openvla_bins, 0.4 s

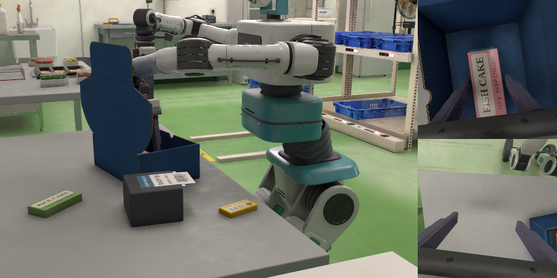R -215 -157 1765, 0 97 26, 26 25 -93, 128. L -186 55 1471, 14 99 6, -81 15 -56, 76. Base. Camera 473, 0 -97 -26

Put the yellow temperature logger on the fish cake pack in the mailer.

128 128 128 128 128 128 255 128 117 125 128 128 128 163 128 128 128
